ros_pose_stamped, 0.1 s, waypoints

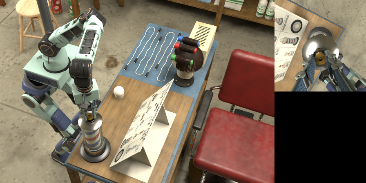R 423 -340 307, 0 -1 -100, -76 -65 1, 25. Base. Camera 900 -1014 1446, -23 59 -77, 93 38 1
pose: {position: {x: 0.4233, y: -0.3397, z: 0.3065}, orientation: {x: 0.910, y: -0.415, z: 0.001, w: 0.004}}
gripper: {position: 0.0253}
base: {forward: 0.0000, left: 0.0000, turn_left: 0.000}

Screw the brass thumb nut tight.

pose: {position: {x: 0.4232, y: -0.3391, z: 0.3062}, orientation: {x: 0.916, y: -0.402, z: 0.001, w: 0.004}}
gripper: {position: 0.0355}
base: {forward: -0.0001, left: 0.0002, turn_left: 0.000}
